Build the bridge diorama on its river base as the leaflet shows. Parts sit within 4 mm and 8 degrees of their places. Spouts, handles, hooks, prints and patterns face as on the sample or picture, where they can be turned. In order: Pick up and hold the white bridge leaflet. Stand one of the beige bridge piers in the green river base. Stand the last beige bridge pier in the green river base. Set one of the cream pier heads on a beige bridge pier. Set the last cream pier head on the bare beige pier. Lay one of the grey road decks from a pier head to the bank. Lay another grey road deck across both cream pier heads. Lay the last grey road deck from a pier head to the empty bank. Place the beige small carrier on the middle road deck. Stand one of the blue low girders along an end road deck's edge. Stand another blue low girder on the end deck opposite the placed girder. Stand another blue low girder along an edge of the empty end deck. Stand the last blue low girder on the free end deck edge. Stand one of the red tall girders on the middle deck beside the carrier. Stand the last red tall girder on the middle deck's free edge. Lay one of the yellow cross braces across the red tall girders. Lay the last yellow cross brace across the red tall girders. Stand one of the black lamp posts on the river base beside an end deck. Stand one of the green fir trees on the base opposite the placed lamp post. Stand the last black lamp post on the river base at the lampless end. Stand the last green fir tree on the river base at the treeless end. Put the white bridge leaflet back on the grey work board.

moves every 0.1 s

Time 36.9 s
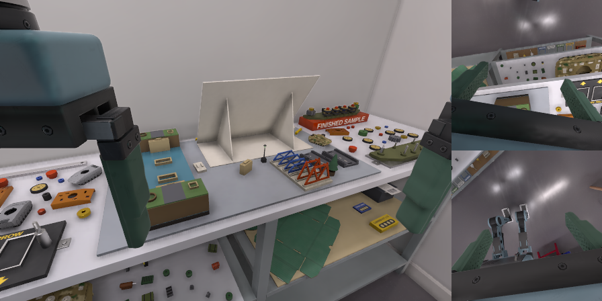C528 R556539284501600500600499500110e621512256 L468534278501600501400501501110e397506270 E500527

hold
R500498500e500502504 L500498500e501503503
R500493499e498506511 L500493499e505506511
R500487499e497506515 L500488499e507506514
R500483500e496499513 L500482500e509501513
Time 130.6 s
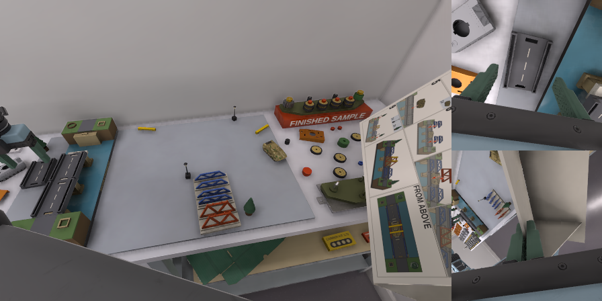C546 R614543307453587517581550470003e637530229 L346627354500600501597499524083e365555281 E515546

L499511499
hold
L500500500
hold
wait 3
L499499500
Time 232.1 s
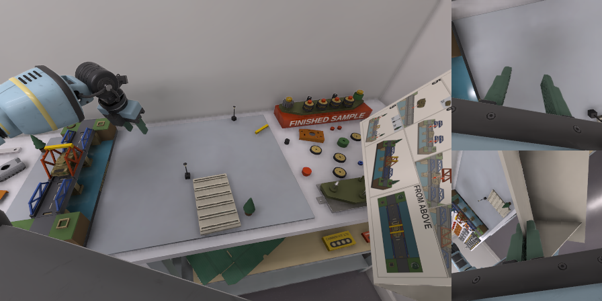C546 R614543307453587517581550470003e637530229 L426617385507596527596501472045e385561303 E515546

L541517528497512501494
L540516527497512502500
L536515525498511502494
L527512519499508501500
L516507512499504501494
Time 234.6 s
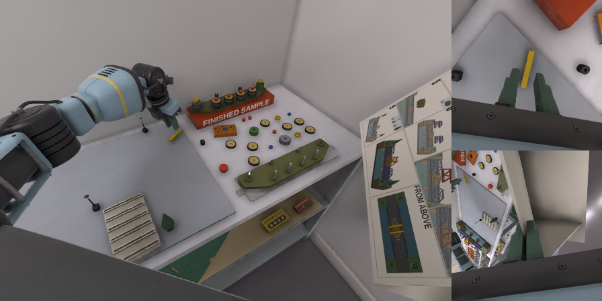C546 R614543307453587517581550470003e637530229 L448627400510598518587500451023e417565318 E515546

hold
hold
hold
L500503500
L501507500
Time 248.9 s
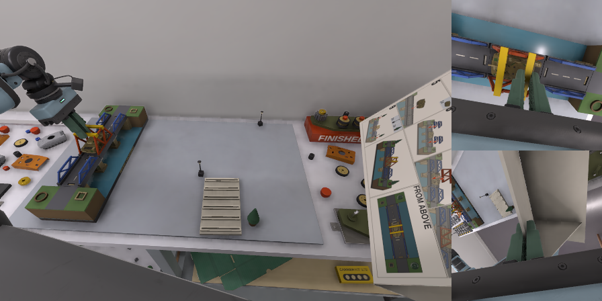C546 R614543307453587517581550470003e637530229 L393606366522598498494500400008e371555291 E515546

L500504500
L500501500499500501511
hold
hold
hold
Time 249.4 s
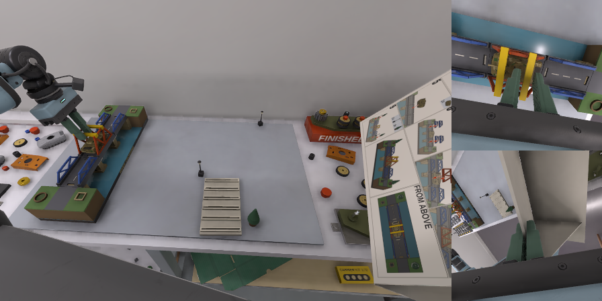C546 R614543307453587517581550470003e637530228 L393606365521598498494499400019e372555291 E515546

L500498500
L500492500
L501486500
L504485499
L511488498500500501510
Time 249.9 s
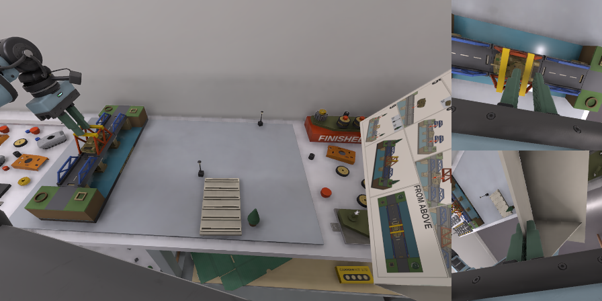C546 R614543307453587517581550470003e637530229 L394601365521598498494499400019e372554291 E515546

L526494496500500502500
L541500494500501503500
L549504492500502504500e507500508
L552507491500502504500
L553508491501501503500
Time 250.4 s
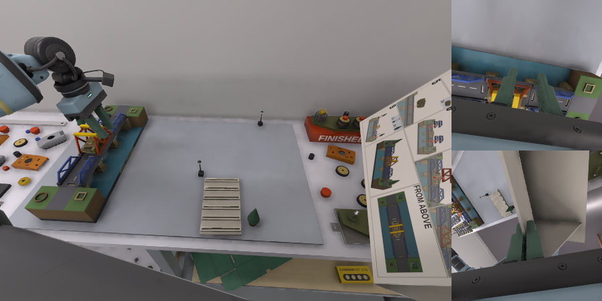C546 R614543307453587517581550470003e637530229 L416601362515599498492499400029e375554295 E515546

L553509492500501503500
L552508492500501504500
L553508492500502504500
L552508492500502503500
L552508492501501503500
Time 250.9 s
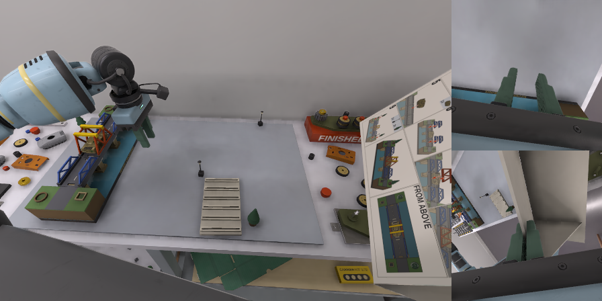C546 R614543307453587517581550470003e637530229 L445606358508600498489499401029e387559306 E515546

L552509491501501504500
L552509492500501504500e536504521
L549512493500501503500e537504519
L544514493501502503500
L530515495
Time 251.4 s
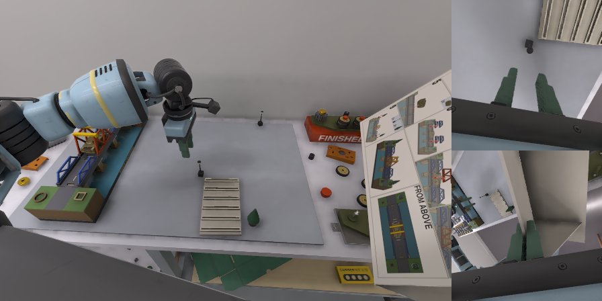C546 R614543307453587517581550470003e637530228 L473612354501600500487500401029e407561316 E515546

L516514497
L505509499500500500500
hold
hold
hold
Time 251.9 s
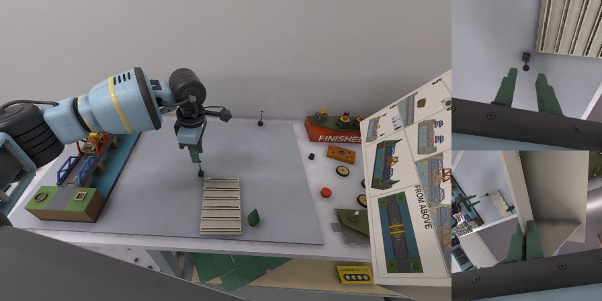C546 R614543307453587517581550470003e637530229 L477616353500600500487500401029e410563317 E515546

L501506501
L502514501
L501525501
L501533501
L501534500
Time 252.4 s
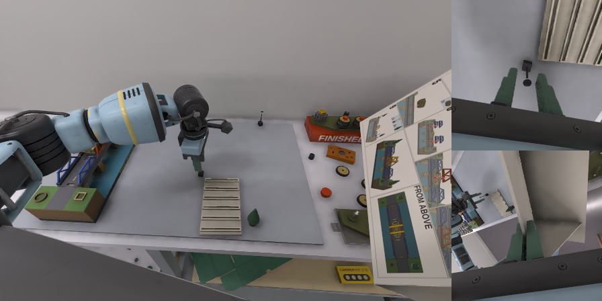C546 R614543307453587517581550470003e637530229 L478628354500600500486500401029e412568316 E515546

L500530500
L499521500
L500513500
L500506500
hold
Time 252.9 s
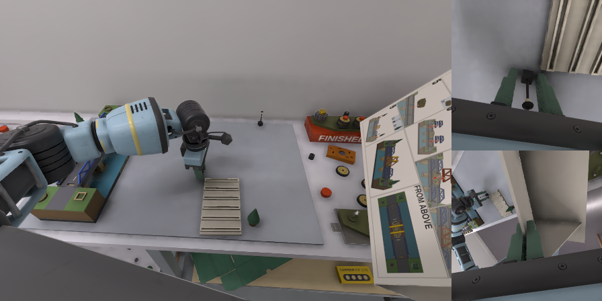C546 R614543307453587517581550470003e637530228 L478636354500600500486500401029e413572315 E515546

hold
L500500500500500500494
hold
L500500500500500500494
hold
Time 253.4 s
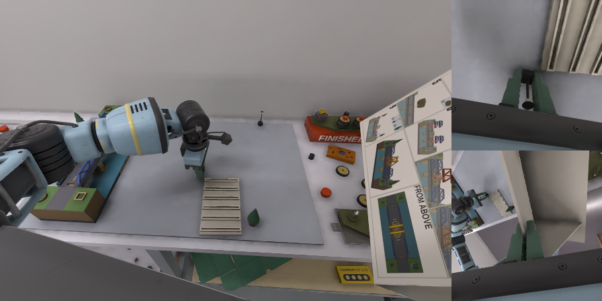C546 R614543307453587517581550470003e637530229 L478636354500600500486500401017e413572315 E515546

L500500500500500500494
hold
L500500500500500500495
hold
L500500499500500500495
hold
L500500500
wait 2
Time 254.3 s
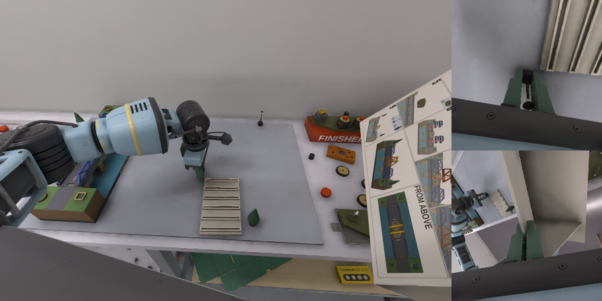C546 R614543307453587517581550470003e637530229 L478636354500600500486500401014e413572315 E515546

L500494500
L499488499
L492485497
L484485494
L472485489500499500500
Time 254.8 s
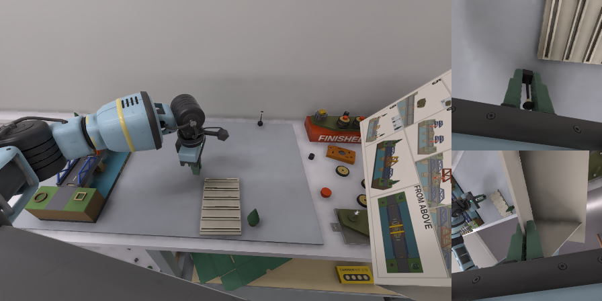C546 R614543307453587517581550470003e637530229 L474630352500600500486500401014e408570314 E515546

L462486484
L456487481499498500500
L455488481
L455489481499499500500
L455489481499498500500
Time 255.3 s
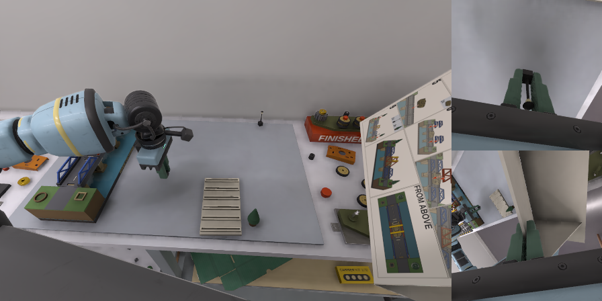C546 R614543307453587517581550470003e637530228 L451623343500600500489500401014e386564303 E515546

L455489481
L455489481500499500500
L455490481500498500500
L456490481
L456490481499499500500
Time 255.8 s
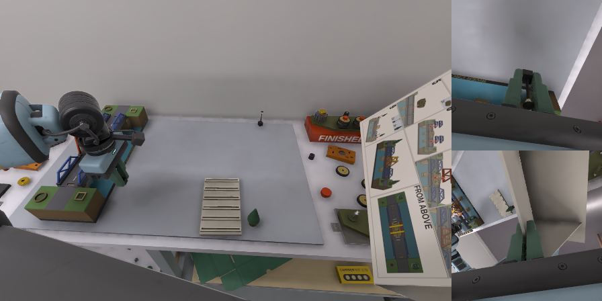C546 R614543307453587517581550470003e637530229 L426617332500600500492500400014e367556284 E515546

L455490482500498500500
L457493483500498500500
L462497484
L473502489
L485505494500499500500
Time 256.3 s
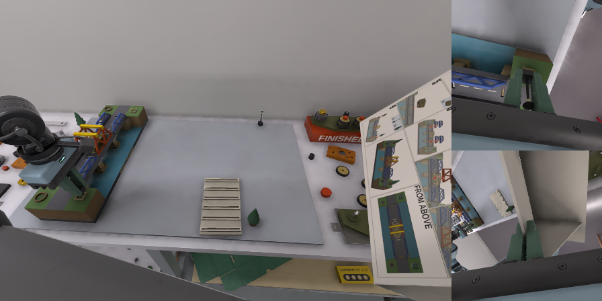C546 R614543307453587517581550470003e637530229 L405614323500600500494500400014e357547265 E515546

L494504497
hold
L500500500
hold
hold
L500502501498500501500
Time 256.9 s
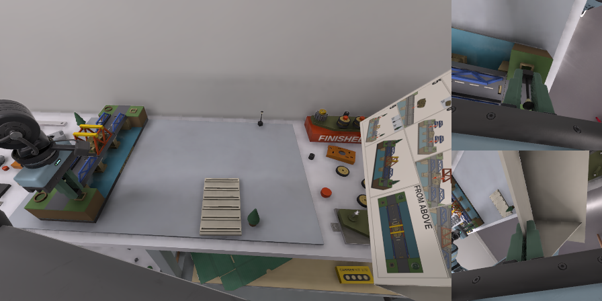C546 R614543307453587517581550470003e637530229 L403615322500600500495500400014e357546263 E515546

L500505501497501501500
L500507501
L500509501
L500509500
L500510500
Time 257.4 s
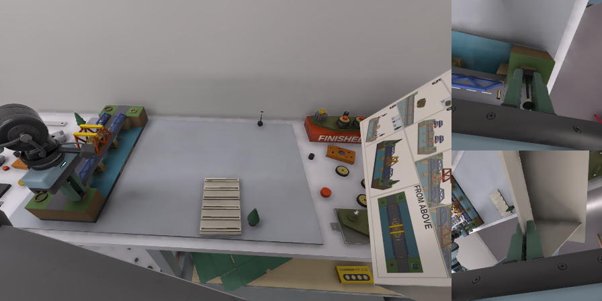C546 R614543307453587517581550470003e637530229 L403619323499600498494497400014e357547266 E515546

hold
hold
L500503500
L500501500499500500511
hold
hold
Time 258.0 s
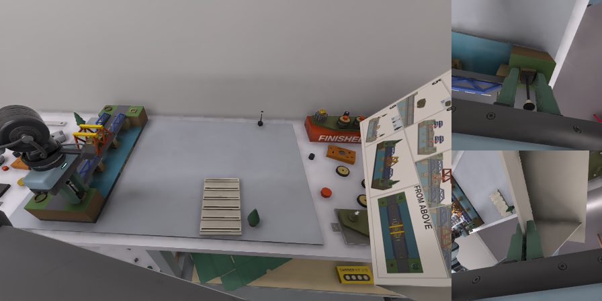C546 R614543307453587517581550470003e637530228 L403619322499600497494497400025e357548266 E515546

hold
L499498500
L499492500
L500483501
L500471500
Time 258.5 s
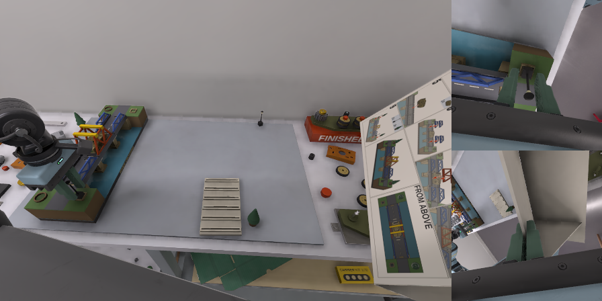C546 R614543307453587517581550470003e637530228 L403614322499600497494497400025e357547265 E515546

L500462500
L500464500500500501500
L503473500
L514484499500499500500
L526492497500497500521
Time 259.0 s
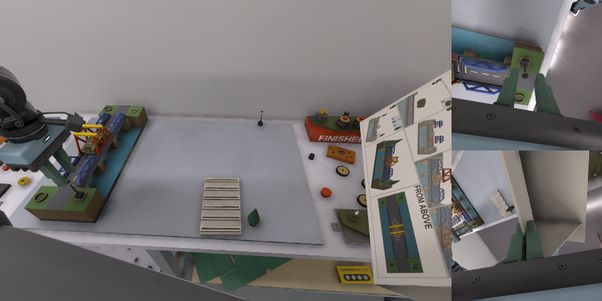C546 R614543307453587517581550470003e637530229 L408599322499600497496497400027e357546266 E515546

L539498496500496500500
L548502495500495500500e514510533
L552504495500494500500
L553504495500494500500
L552506494500495500500
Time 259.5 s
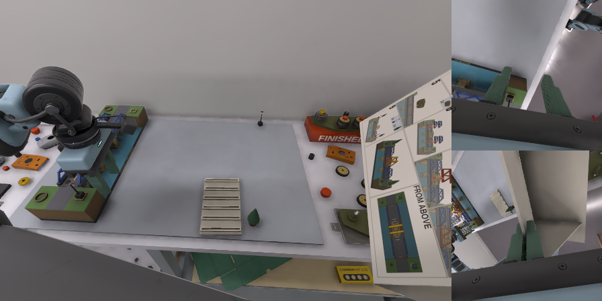C546 R614543307453587517581550470003e637530229 L435601320499600498506498400046e366552284 E515546

L552506495500495500500
L552506495500494500500
L552506495500494500500e539511537
L552506495501495500500e542509535
L552505496501495500500e545509532
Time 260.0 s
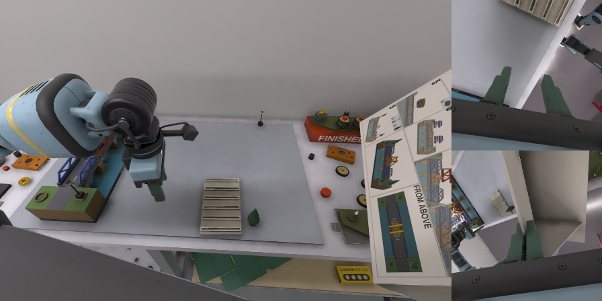C546 R614543307453587517581550470003e637530229 L464604318499600499516499401046e387559305 E515546

L552506495500494500500
L552505495501494499500
L551506495501495499500
L552505495500495500500
L552506496500495500500
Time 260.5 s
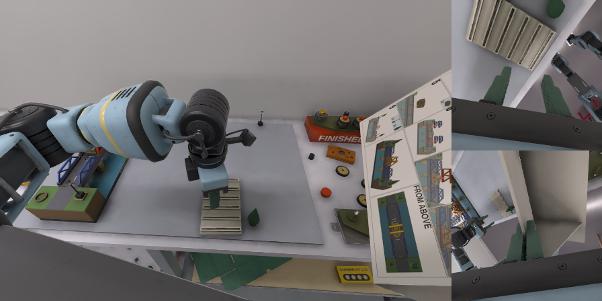C546 R614543307453587517581550470003e637530229 L493607315499600499526499404046e416564318 E515546

L551507496501495500500
L548510496501495499500
L543512496501495499500
L530513497
L516512498500499500500
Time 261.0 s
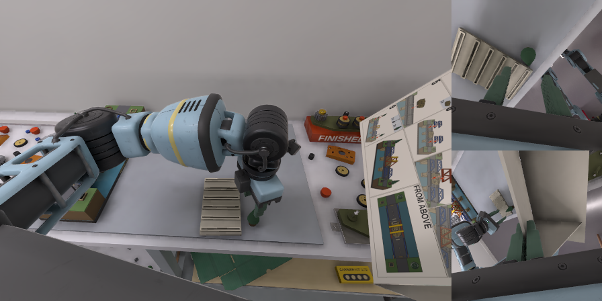C546 R614543307453587517581550470003e637530229 L515613313499600500534500406046e439568320 E515546

L505508499500499500500
hold
hold
hold
hold
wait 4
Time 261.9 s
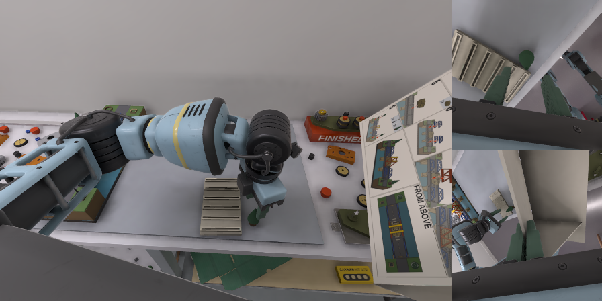C546 R614543307453587517581550470003e637530229 L516615313500600500534500406046e441569320 E515546

L501506501
L502514501500500499500
L502524501
L501531501
L500533500
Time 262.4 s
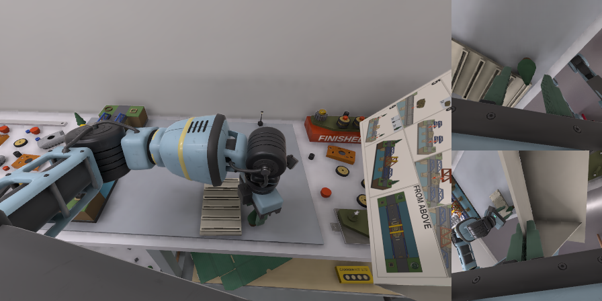C546 R614543307453587517581550470003e637530229 L517626314500600500534500406046e440574318 E515546

L500529500
L500521501
L500513500
L500506500
hold
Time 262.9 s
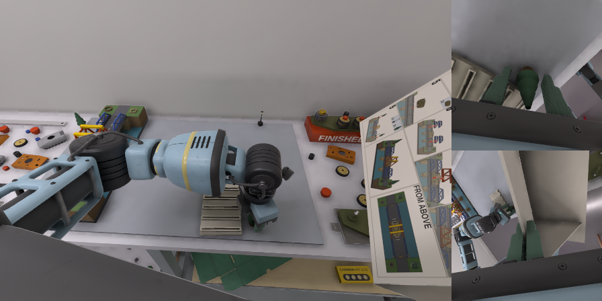C546 R614543307453587517581550470003e637530229 L517635314500600500534500406046e440578317 E515546

hold
L500500499500500500494
hold
L500500500500500500494
hold
L500500500500500500494
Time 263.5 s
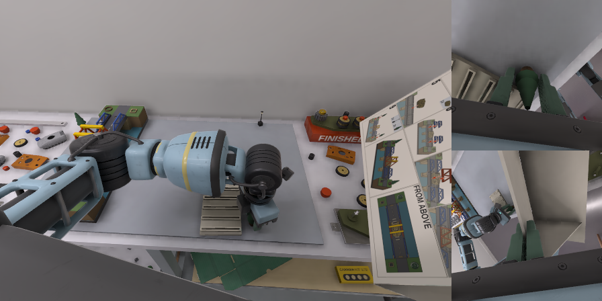C546 R614543307453587517581550470003e637530229 L517635314500600500534500406036e440578317 E515546

hold
L500500500500500500494
hold
L500500500500500500494
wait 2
L500494500
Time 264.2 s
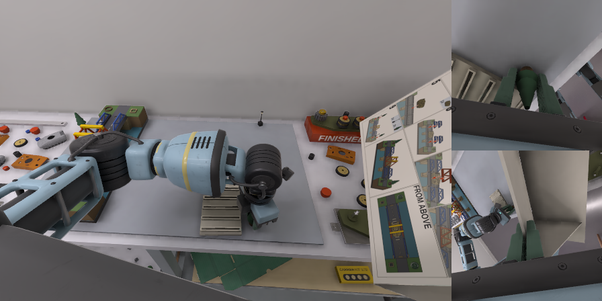C546 R614543307453587517581550470003e637530229 L517635314500600500534500406030e440578317 E515546

L498487500
L490484498500498500500
L480484496500495500500
L466484495500493500500
L455484493500490500500
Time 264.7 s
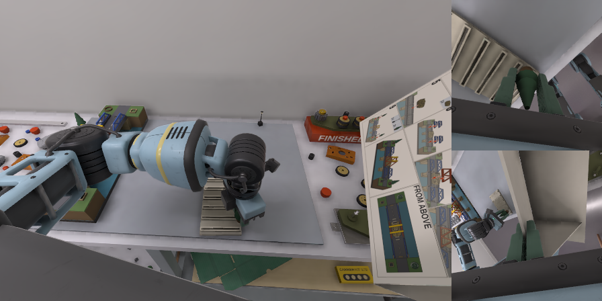C546 R614543307453587517581550470003e637530229 L505626312501600500542500409030e431575318 E515546

L450486491500489500500
L450487491499489501500
L450487491499489501500e451489490
L449488491499488501500e449487486
L449488492499488500500
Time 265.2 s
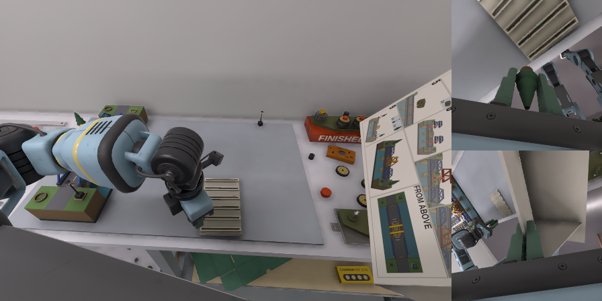C546 R614543307453587517581550470003e637530229 L477618307501600500561500421030e404570312 E515546

L449488493500489500500
L449488495500488501500
L449487497499488501500
L449487498499488500500
L450487500500488500500
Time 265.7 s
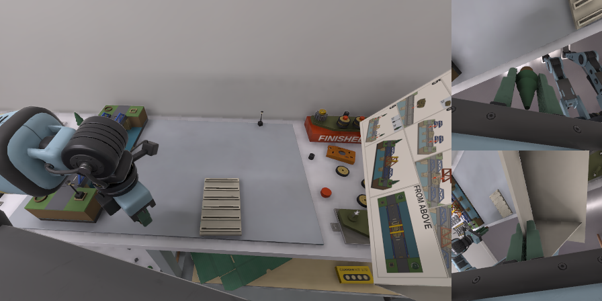C546 R614543307453587517581550470003e637530229 L449611305501600500578500437030e376561294 E515546

L450487503500488500500
L450487505500488500500
L450487507500487500500
L450486509500487500500
L450486512499488500500
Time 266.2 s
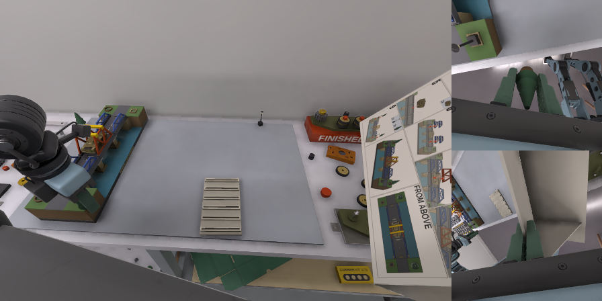C546 R614543307453587517581550470003e637530229 L421603308501600500590499457030e358547267 E515546

L451487514500488501500
L452487515500487501500e492490469
L452487516500487500500
L451489517500488500500
L451494516500488501500
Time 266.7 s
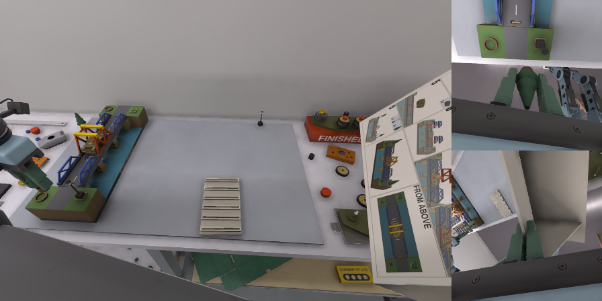C546 R614543307453587517581550470003e637530229 L393597316501600500598499480030e354541251 E515546

L455504515500488501500
L461516514500490500500
L472530510500493500500
L483538506501495501500
L492533503
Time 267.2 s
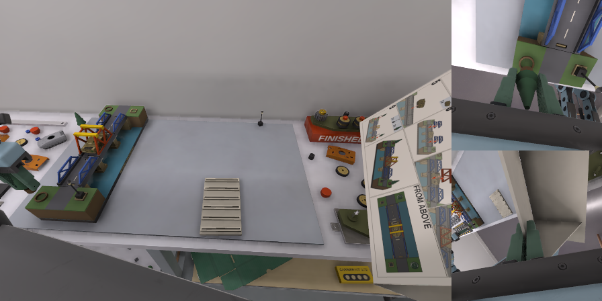C546 R614543307453587517581550470003e637530229 L377610321500600500600500494030e354540250 E515546

L498521501e500505503
L500509499500500500500
hold
L500500500
hold
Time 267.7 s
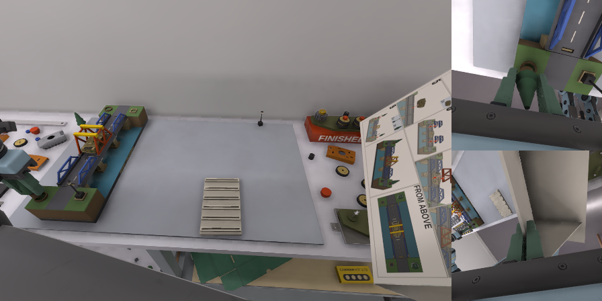C546 R614543307453587517581550470003e637530229 L377614322500600500600500494030e354541251 E515546

hold
hold
L502502499500500507500
L503504499501500512500
L502505500501500509500
L501504501
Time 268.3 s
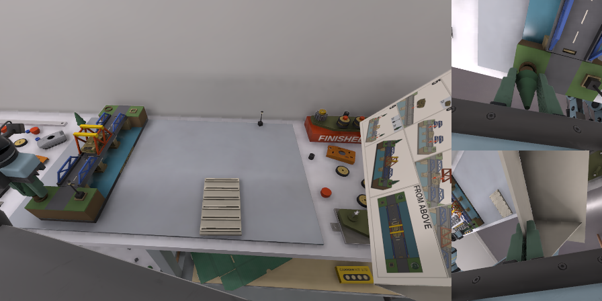C546 R614543307453587517581550470003e637530229 L378615322488599501599512495030e354541253 E515546

L501503500500500499500
L502501499500500497500
L501501500500500494500
L499502500500500491500
L499504500500500493500
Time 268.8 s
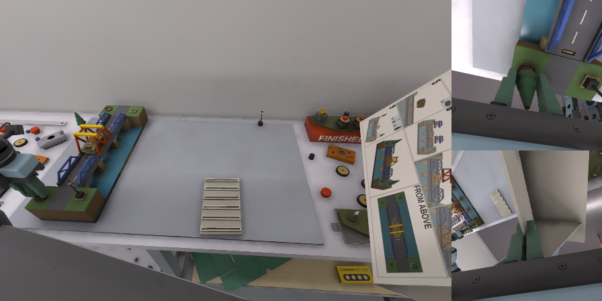C546 R614543307453587517581550470003e637530229 L378616322497600501600503495030e354541252 E515546

L499506500
L499505500
hold
hold
hold
L500502500
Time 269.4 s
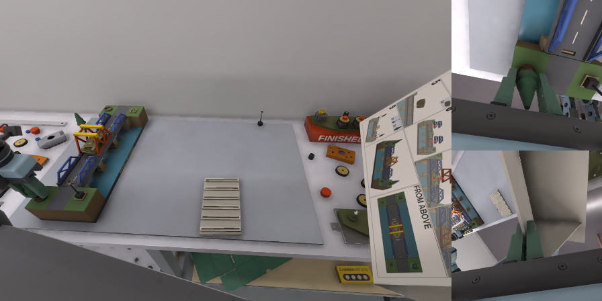C546 R614543307453587517581550470003e637530229 L377617322499600501600501495030e354541252 E515546

L500501500500500500512
L500500500
hold
hold
L500499500
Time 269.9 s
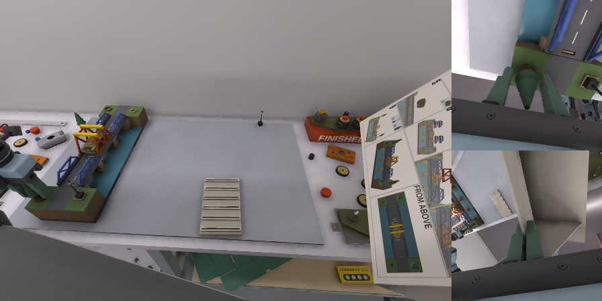C546 R614543307453587517581550470003e637530229 L378617322499600501600501495042e354541252 E515546

L500492500
L500483500
L500470500
L499461500
L499465500
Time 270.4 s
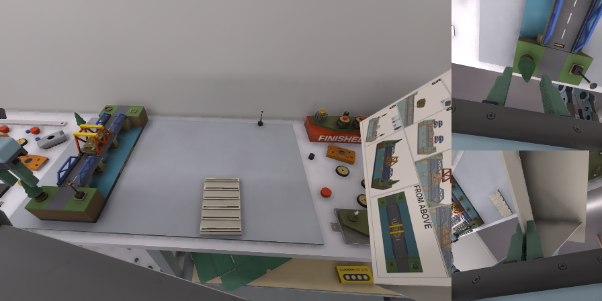C546 R614543307453587517581550470003e637530229 L378602322499600501600501495042e354539249 E515546

L501476503500499500500
L507487515501495500500
L513497528503491500494
L517504538505487501500
L518507541506486501493
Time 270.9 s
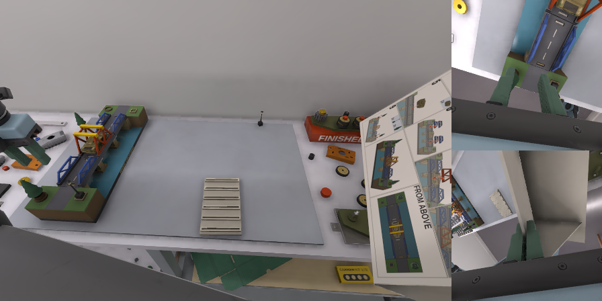C546 R614543307453587517581550470003e637530229 L384599335498600507599501510030e355543258 E515546

L514507532504489500500
L509505520503493500500
L504503509502496500500
hold
L500500500
hold
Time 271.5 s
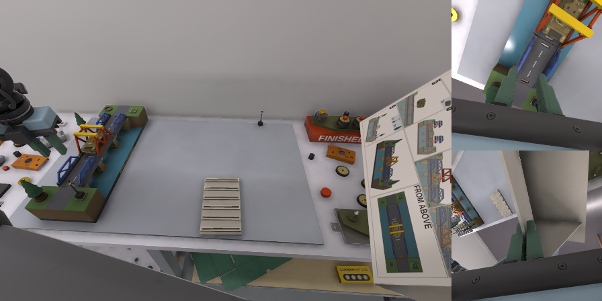C546 R614543307453587517581550470003e637530229 L387601343497599510598501520029e358547267 E515546

B500500499
B500500492
B500500481
B500500467
B500500455
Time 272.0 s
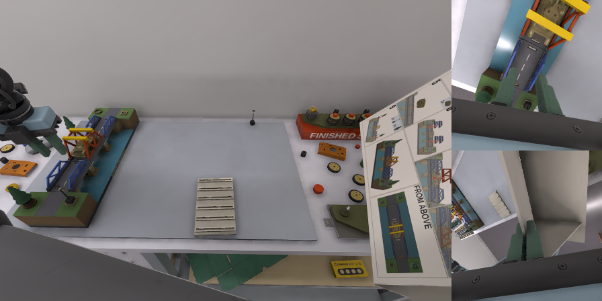C546 R614543307453587517581550470003e637530229 L387601343497599510598501520029e358547267 E515546

B500500444
B500500436
B500500430
B500500428
B500500428
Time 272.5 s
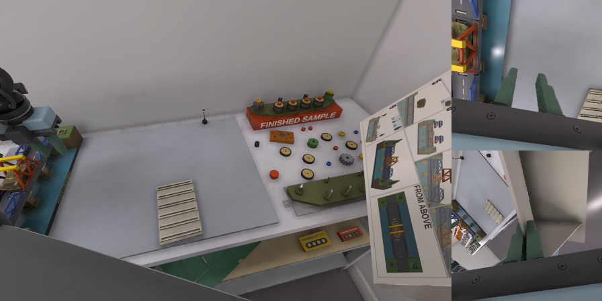C546 R614543307453587517581550470003e637530229 L387601343497599510598501520029e358547267 E515546

B500500430
B500500435
B500500443
B500500454
B500500465
